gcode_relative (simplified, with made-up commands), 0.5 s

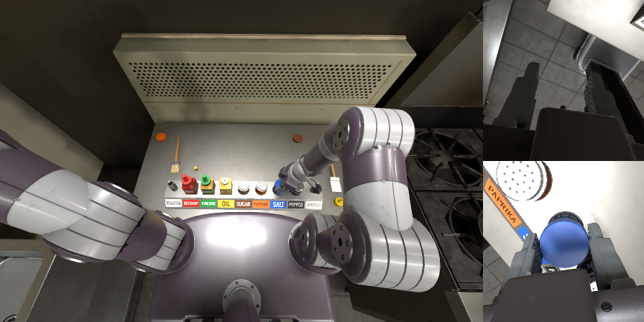R 306 -160 969, 11 24 -97, 92 -40 1, 50. L 168 456 1073, 0 -1 -100, 26 -97 1, 49. Base. Head 0 60. Camera 7 2 1682, 50 0 -87, 0 -100 0

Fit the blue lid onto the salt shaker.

T1 G91 G1 X-0.2 Y0.8 Z-1.3 A0.0 B0.0 C0.0 S40.1
T2 G91 G1 X-0.3 Y0.4 Z-0.1
